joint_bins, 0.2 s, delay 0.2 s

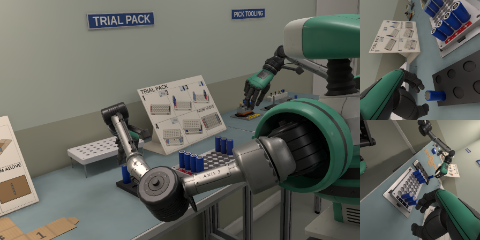R joints 79 71 -45 105 112 -81 -62, 491 -254 202, 34 1 -94, -1 100 0, 31, tips 15 24 124, 24 70 125, 6 70 126, -10 41 66, -21 39 59. L joints 68 46 -38 82 78 -73 -54, 646 262 104, 35 14 -93, -38 93 0, 32, tips 15 -23 125, 23 -70 126, 6 -71 126, -10 -40 66, -21 -39 60. Torso joints 209. Base. Camera -276 846 529, 71 -65 -27, -69 -72 -6

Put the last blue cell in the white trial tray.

128 128 128 128 128 128 128 82 128 128 128 128 128 128 128 128 128 128 128 128 128 128 128 121 128 127 129 125 136 128 72 128 124 128 128 132 128 128 131 128 128 128 128 128 128 128 128 128 128 128
